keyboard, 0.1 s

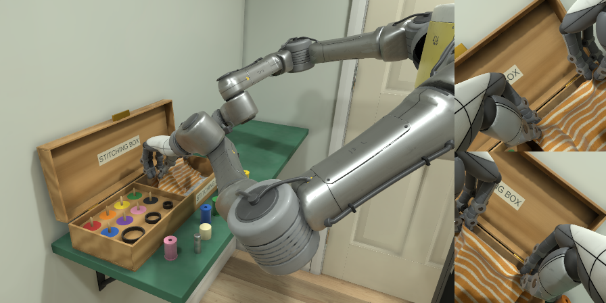R -121 414 944, -32 94 7, -91 -33 25, 0, tips 18 45 133, 24 59 135, 6 59 135, -11 54 132. L -178 412 819, -25 95 20, 78 32 -54, 0, tips 17 -42 135, 26 -54 135, 6 -54 136, -12 -51 132. Base. Camera 498, 1 39 92, 100 -3 0

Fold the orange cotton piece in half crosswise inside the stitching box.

R> a1 r6 s1 j1 thumb 0 -1 0 L> r7
